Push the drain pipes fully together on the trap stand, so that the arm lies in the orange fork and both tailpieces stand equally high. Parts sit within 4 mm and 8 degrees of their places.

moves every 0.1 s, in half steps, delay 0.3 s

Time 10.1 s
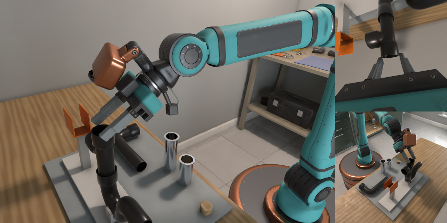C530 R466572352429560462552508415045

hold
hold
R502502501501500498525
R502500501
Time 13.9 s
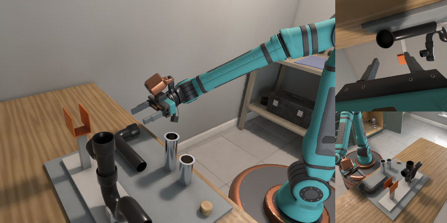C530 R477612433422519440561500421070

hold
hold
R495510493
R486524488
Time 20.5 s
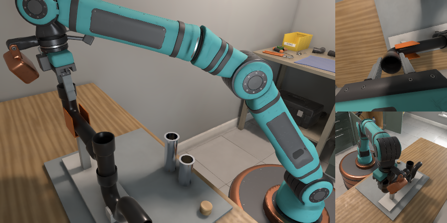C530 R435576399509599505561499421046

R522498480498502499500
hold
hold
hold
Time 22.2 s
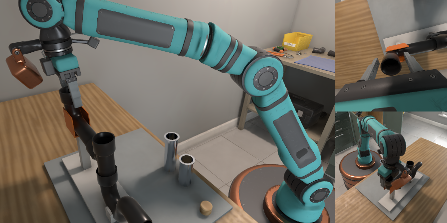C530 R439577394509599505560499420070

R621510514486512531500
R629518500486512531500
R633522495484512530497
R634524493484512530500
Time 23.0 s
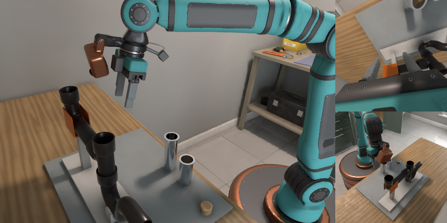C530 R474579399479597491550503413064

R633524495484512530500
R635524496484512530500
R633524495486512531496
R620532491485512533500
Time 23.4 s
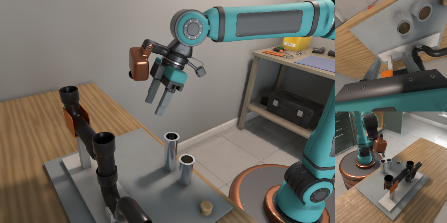C530 R495584398462591485543503410061

R600542487482514534500
R558550485483512532500
R519550485486510527500
R495538488491506518500
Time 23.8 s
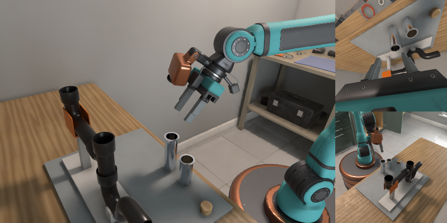C530 R515588397446582481537502407057

hold
hold
hold
hold
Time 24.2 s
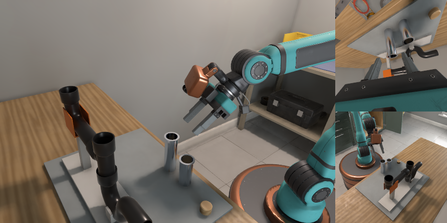C530 R519595394435573479532501405057

hold
hold
R499498502
R499500502
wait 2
R501498503
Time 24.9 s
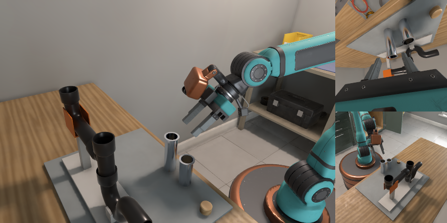C530 R518596394433571478531500405057

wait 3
R490510497
R477524492
R463540489499502502500
R456546486
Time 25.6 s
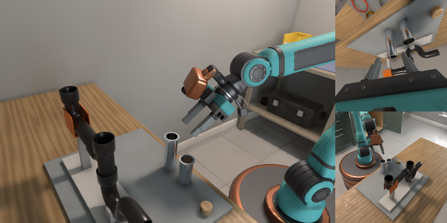C530 R518597394433571478531500405057

R453550487
R454550485
R456548486
R462540487
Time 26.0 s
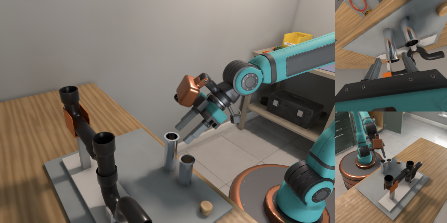C530 R512603392433571479530500405057

R475526492
R488512496
hold
R500500500500500500460
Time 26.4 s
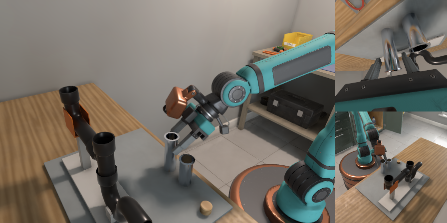C530 R505610390433571479530500405057

R502498501500500500460
R502498501500500500460
R502498501500500500463
hold
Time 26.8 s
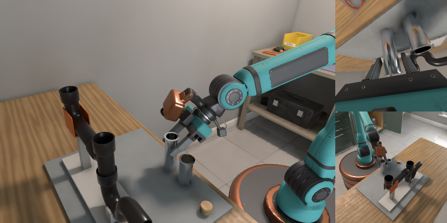C530 R504611390433571479530500405042

hold
R502474501
R500448500
R496418495
R489398487
R480382478
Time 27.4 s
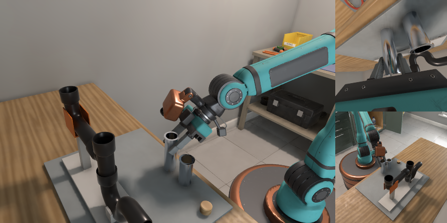C530 R504610390433571479530500405037

R474370473
R469362468
R466358466
R460360459
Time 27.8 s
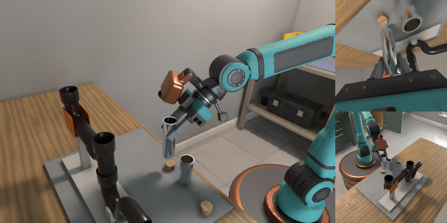C530 R501595387433571479530500405037

R453364453
R444376444
R435386434
R424402424
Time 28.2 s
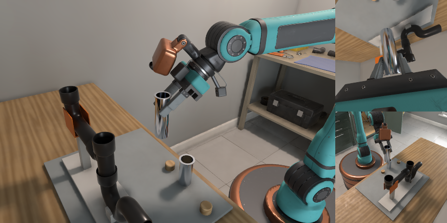C530 R496573382433571479530500405037

R416418415
R409440407
R407460406
R419484417
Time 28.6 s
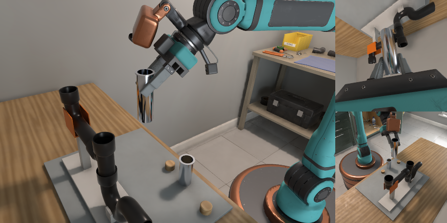C530 R485556371433571479530500405037

R437502435
R460520459
R479530475
R490528488
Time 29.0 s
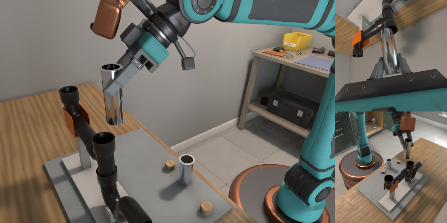C530 R472550358433571479530500405037

hold
hold
hold
hold
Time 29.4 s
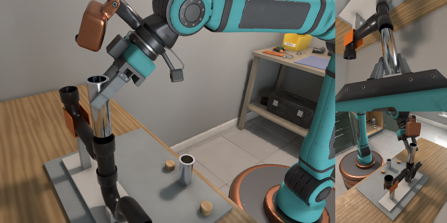C530 R466555353433571479530500405037

hold
hold
hold
R506496501
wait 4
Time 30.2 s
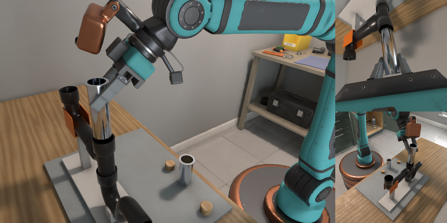C530 R466556353433571479530500405037

R504504502
R504512502
R504520502
R502522501
R503528499
R504530500
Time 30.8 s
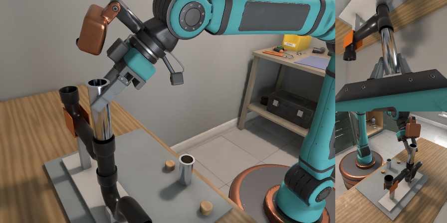C530 R466557353433571479530500405037

R504534500
R504532502
R504524502
hold
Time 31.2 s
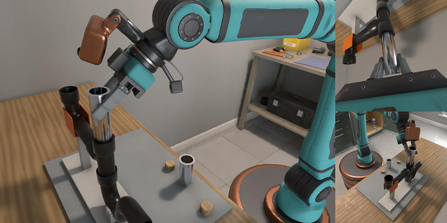C530 R466561353433571479530500405037

hold
hold
R502502501501500498500
hold
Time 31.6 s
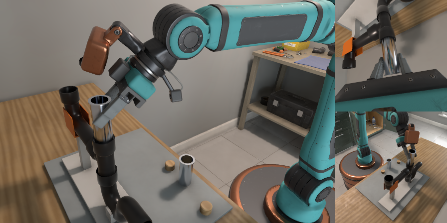C530 R466565353433571479530500405037

hold
R502500501501500498520
R502498501
hold
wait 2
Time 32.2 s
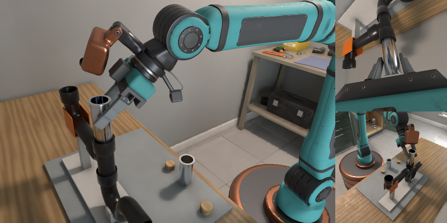C530 R466566353433571479530500405055

hold
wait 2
R521476507
R543458513
R577450525
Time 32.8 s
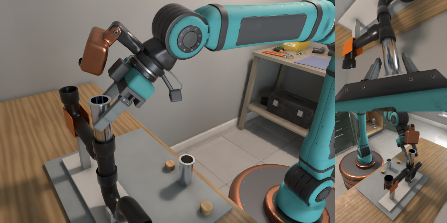C530 R466565353433571479530500405057

R601460535
R615496544
R619534549499500502500
R618564550
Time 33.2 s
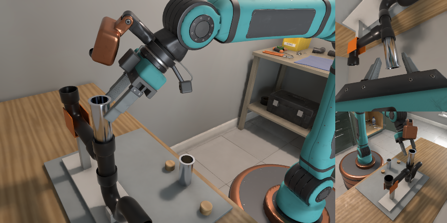C530 R473560355433571479530500405057

R618576550
R618580550500502500500
R618580550
R618582550
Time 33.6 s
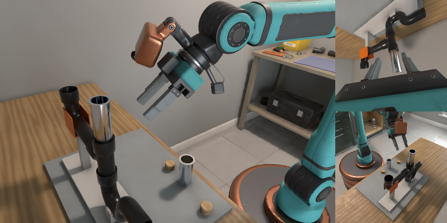C530 R491565362432571479530500405057

R618582550
R618582550
R615582551500502500500
R604592547
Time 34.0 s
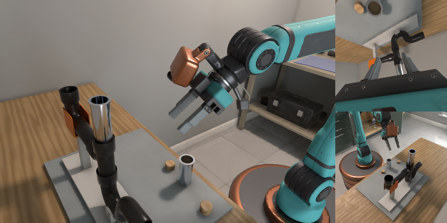C530 R509578370432570479529500404057

R584600542
R547596527
R511580513
R492552503
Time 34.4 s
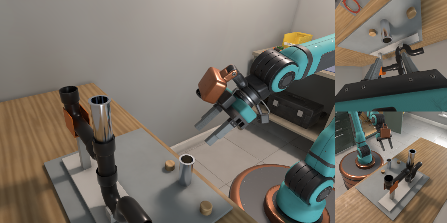C530 R526592378432570480529500404057

R491526500500500500500
hold
hold
hold
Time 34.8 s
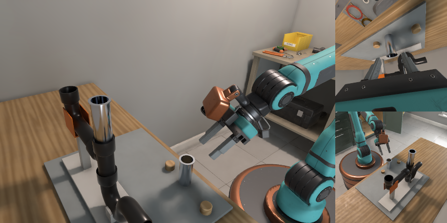C530 R529604380432570480529500404057

hold
hold
R499498502
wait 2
R488512498
R474526493
R460540490
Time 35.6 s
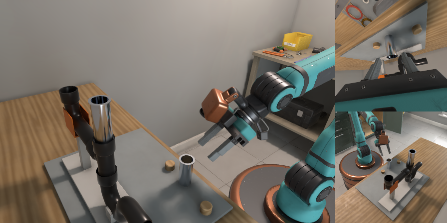C530 R529605380432570480529500404057

R453546487
R450550487
R450550487
R454548489
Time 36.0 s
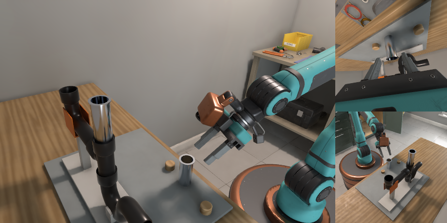C530 R526608379432570480529500404057

R460540490
R474526493
hold
hold
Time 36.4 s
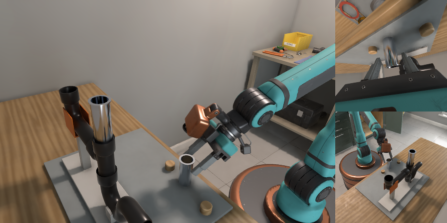C530 R518616377432570480529500404057

R500498500500500500460
R500498500500500500460
R500498500500500500460
R502498501500500500463
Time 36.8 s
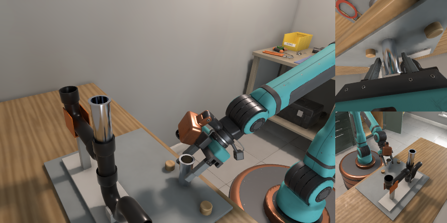C530 R514620376432570480529500404057

hold
hold
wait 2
R502474501
R499450502
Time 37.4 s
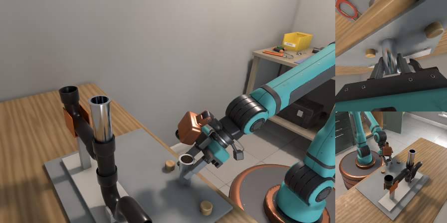C530 R514620376432570480529500404037

R491422504
R478406507
R464390508
R454378510
R449370512
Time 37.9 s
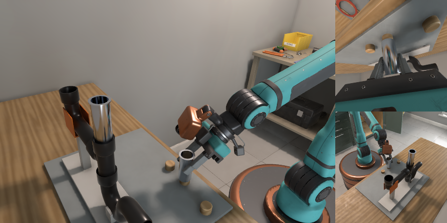C530 R514615376432570480529500404037

R445366514
R443366513
R441368514
R434370515
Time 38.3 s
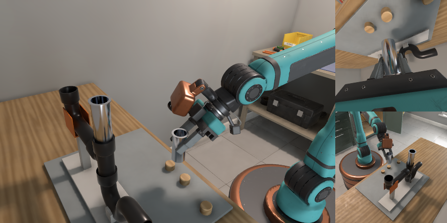C530 R508600377432571480529500404037

R426376516
R416384519
R405394522
R393406523
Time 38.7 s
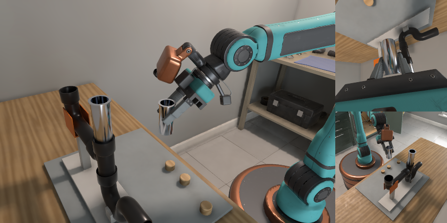C530 R497576379432571480529500404037

R385420526
R376436526
R370450529
R365464529
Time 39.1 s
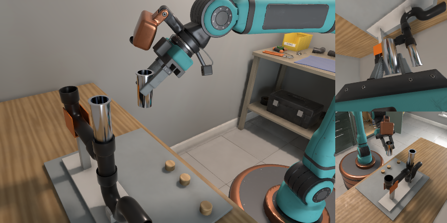C530 R483559382432571480529500404037

R364478531
R365486529
R372494528
R393504523
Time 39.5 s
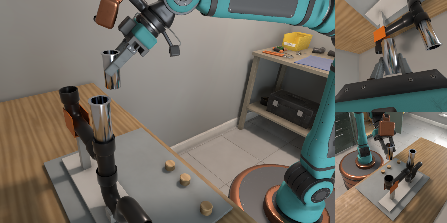C530 R465551386432571480529500404037

R420514519
R451526513
R472532506
R487526502
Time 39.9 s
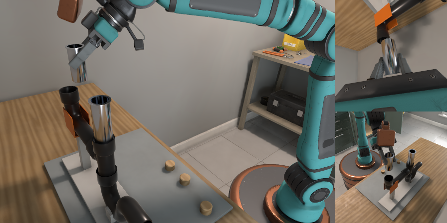C530 R444550390432571480529500404037

hold
hold
hold
hold
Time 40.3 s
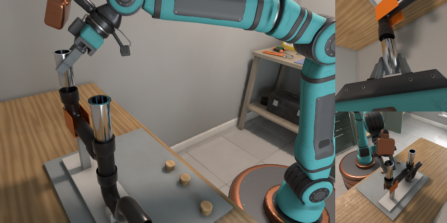C530 R435555392432570480529500404037

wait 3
R504496500
hold
hold
R506504501
R506512501
R506520501
R504522500
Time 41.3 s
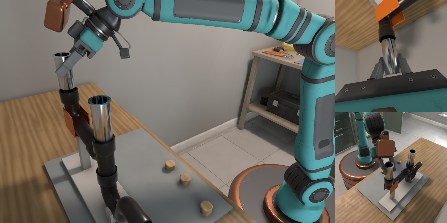C530 R434556392432570480529500404037

R506526501
R507530504
R507530504
R507530504499500502500
